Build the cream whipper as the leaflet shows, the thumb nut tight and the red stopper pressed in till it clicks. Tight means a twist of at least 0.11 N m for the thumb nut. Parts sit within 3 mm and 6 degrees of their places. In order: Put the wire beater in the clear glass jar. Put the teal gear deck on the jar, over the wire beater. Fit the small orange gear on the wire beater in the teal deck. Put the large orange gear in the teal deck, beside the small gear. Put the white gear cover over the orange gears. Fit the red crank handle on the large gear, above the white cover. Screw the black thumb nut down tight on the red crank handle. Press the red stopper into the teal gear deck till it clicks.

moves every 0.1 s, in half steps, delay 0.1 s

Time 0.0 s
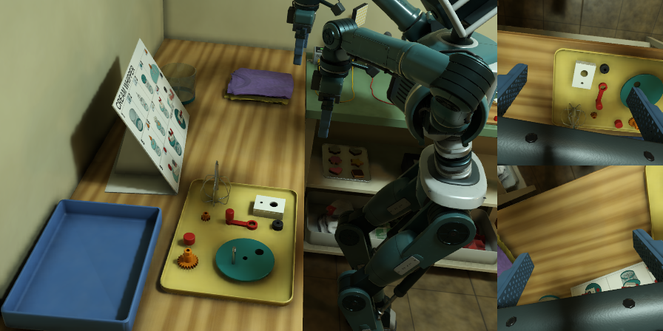C535 R543644588501600500479500402110e583602651 L555657523500600500479500402110e598598462

hold
B502501504
B506502513
B511504527
B517507540
B522510552
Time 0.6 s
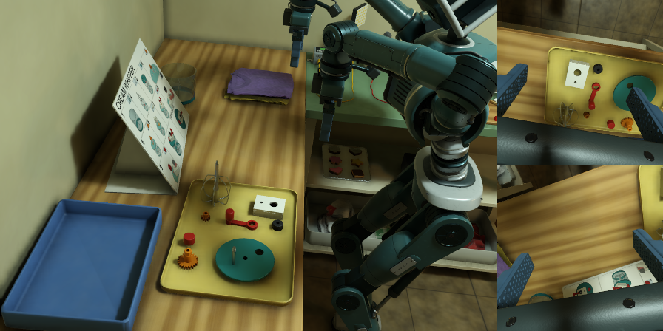C535 R538644580501600500487500401110e573602645 L554656516500600500487500401110e602598458

B526511561
B529512568
B531513573
B532514575
B531514575
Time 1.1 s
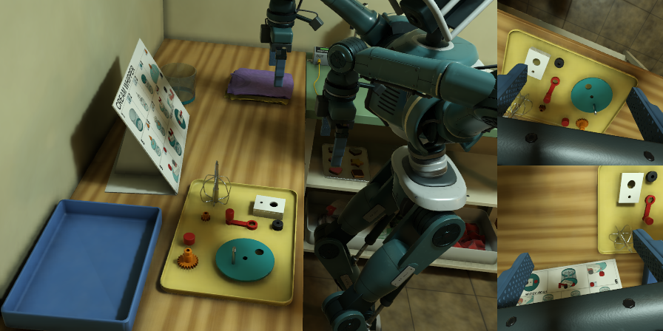C535 R523644548501600500512500401110e540602620 L555657490500600500512500401110e616598446

B530514572
B528513566
B525511558
B521508549
B516506538
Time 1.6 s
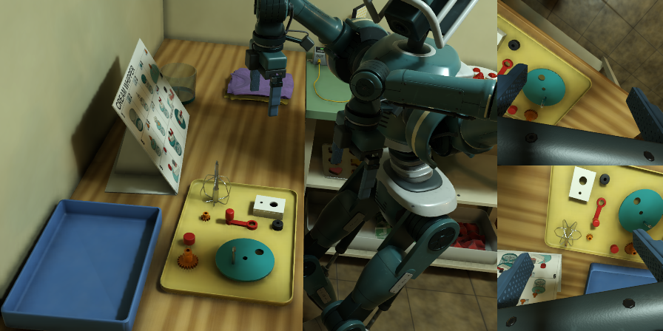C535 R517644515501600501536501407110e517602589 L562657466500600500535500406110e632598438

B510504525
B504502511
hold
hold
hold
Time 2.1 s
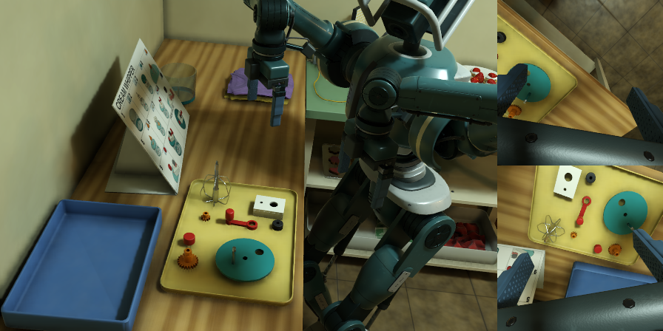C535 R517644509501600501540500408110e514602583 L564657462500600500540500408110e635598437

hold
hold
R500508500e500508500 L500508500e500508500
R500524500e500524500 L500524500e500524500
R500540500e500538500 L500538500e500538500
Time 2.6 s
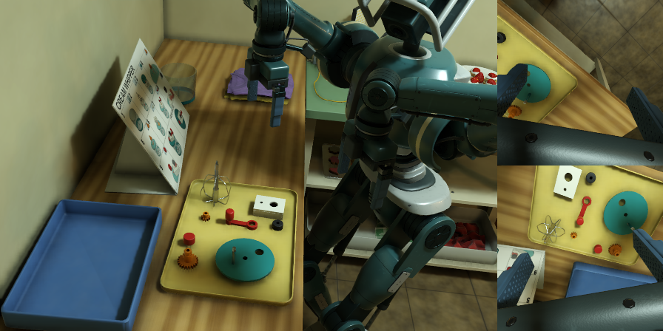C535 R517647509501600501540500408110e514604583 L564659462500600500540500408110e635600437

R500546500e499544501 L500546500e500544500
R500544500e500544500 L500546500e500544500
R500536500e501540499 L500536500e501542501
R500520500e501524499 L500520500e501526501
hold
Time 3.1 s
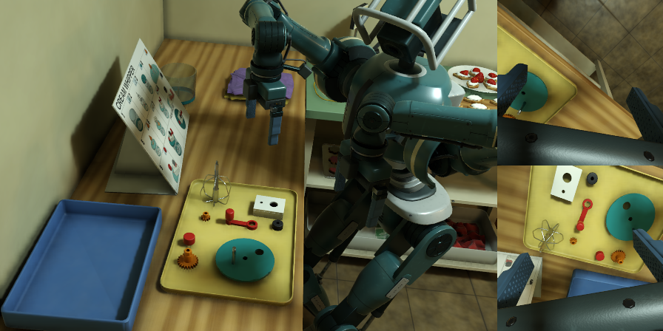C535 R517657509501600501540500408110e514615583 L564669462500600500540500408110e635611437

hold
hold
hold
hold
L500500500 E491500
E467500
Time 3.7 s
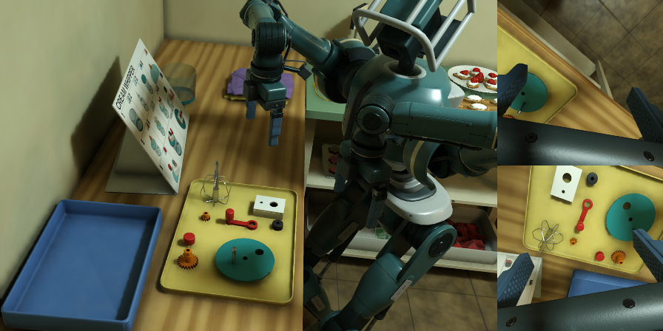C535 R517657509501600501540500408110e514614583 L564669462500600500540500408110e635610437

E434500
E401499
E378499
E370499
E379500
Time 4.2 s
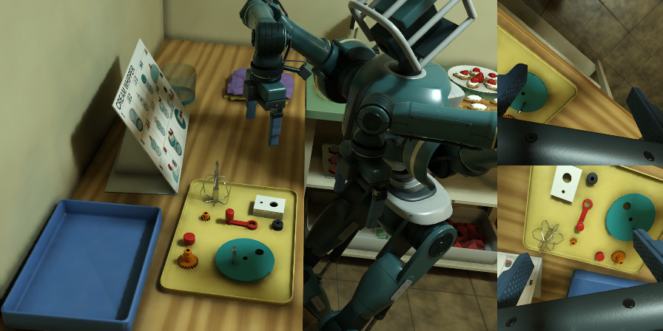C535 R517657509501600501540500408110e514614583 L564669462500600500540500408110e635610437

E402500
E437500
hold
hold
hold
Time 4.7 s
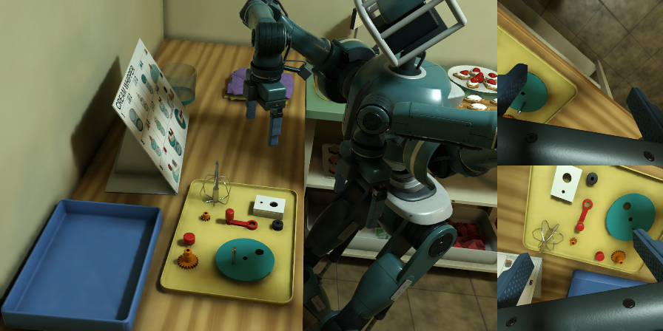C535 R517657509501600501540500408110e514614583 L564669462500600500540500408110e635610437

hold
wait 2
R511486513500484500500
R524470530500466500500
R538458547500452502500
R546454557500444502500
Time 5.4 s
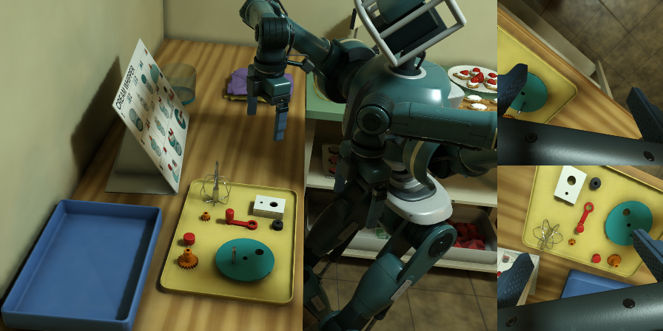C535 R521653513500600501555500416110e513613588 L564669462500600500540500408110e635610437

R549458559500442500500
R546466557500444500500e499492540
R538484545500456500500e499496534
R529498534500470500500
R515502517502484500500
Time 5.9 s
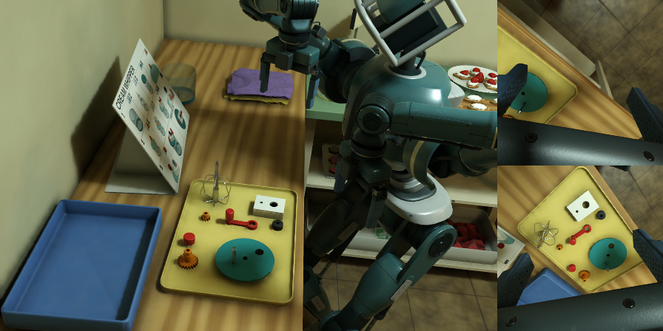C535 R531644526499600500586500448110e513611596 L564669462500600500540500408110e635610437

hold
hold
hold
R476508500500502498486
R452518500500504498462
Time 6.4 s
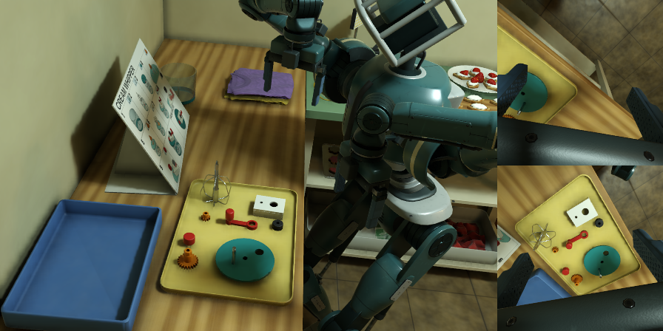C535 R533645528499600500589501455110e513612597 L564669462500600500540500408110e635610437

R434542499500506500500
R426566498500506500460
R420584498500506500460e473546518
R418594498500508502460e475548516
R420600498500508502460e475552512
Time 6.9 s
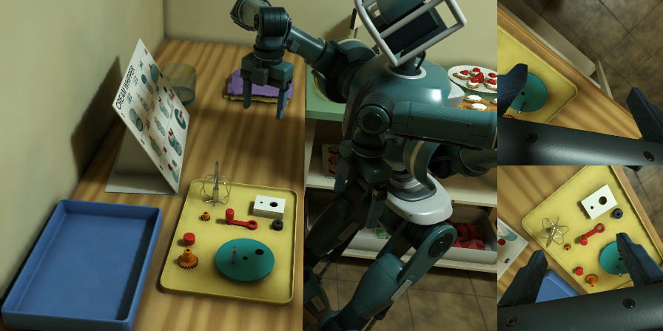C535 R516658528501600500587500451073e507621601 L564669462500600500540500408110e635610437

R424600498500508500462e479552508
R430590497500508500500
R442574498500506502500
R456554499498504502500
R470538498
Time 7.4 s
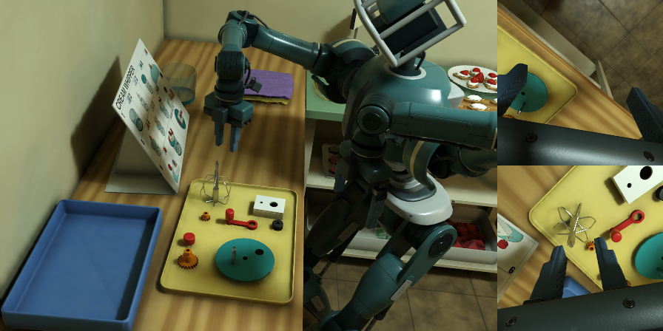C535 R496683527500600501583500445028e501634602 L564669462500600500540500408110e635611437

R484520499500502500500
hold
hold
hold
hold
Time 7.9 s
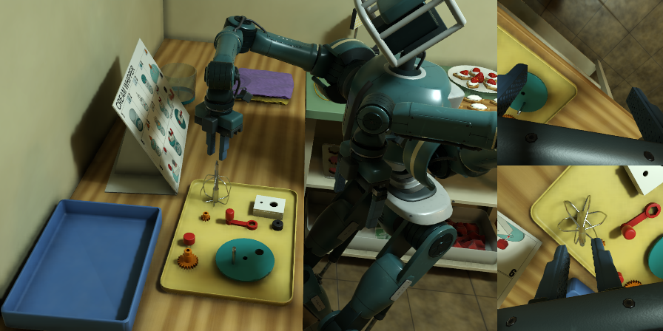C535 R492688527500600500582500443026e500637602 L564669462500600500540500408110e635611437

hold
R500518496
R500538494
R500546496
R500544498
R500542500
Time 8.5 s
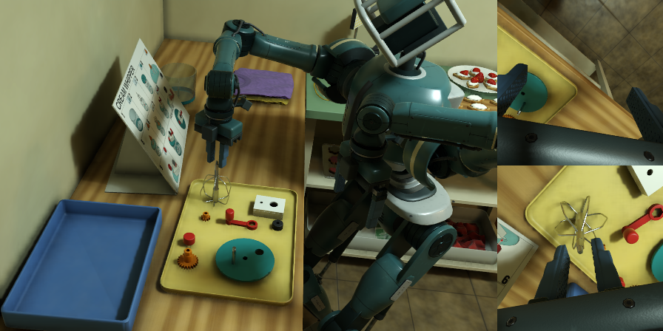C535 R492695526500600500582500443026e500640602 L564669462500600500540500408110e635611437

R498538500
R500524500
hold
hold
R500500500500500500475
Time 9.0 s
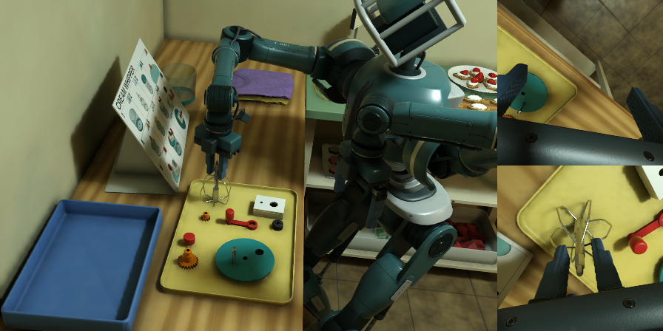C535 R492702526500600500582500443026e499644602 L564669462500600500540500408110e635611437

hold
hold
hold
hold
hold
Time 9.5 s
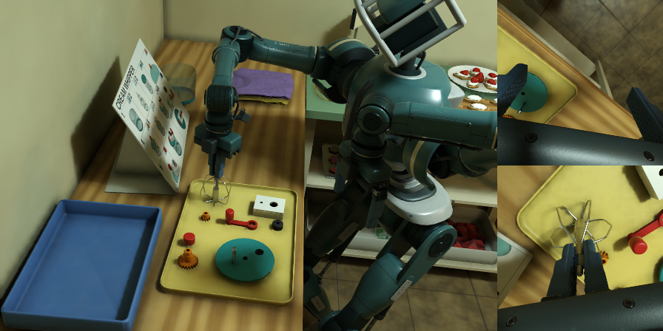C535 R492702526500600500582500443009e499644602 L564669462500600500540500408110e635611437

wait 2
R500478500
R500458500e504476502
R500442500e506468502
R502436504e508466503
R506438528500510500500
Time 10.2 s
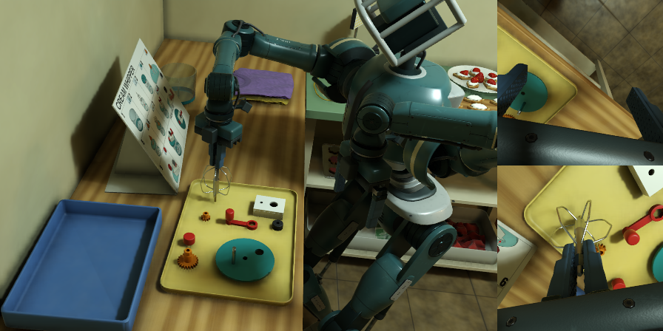C535 R492691526500600500582500443009e500638602 L564669462500600500540500408110e635610437

R508446556500522500500
R507448588500532500500
R502446608500538500500
R495450623500540500500
R488458629500542500500e537498612
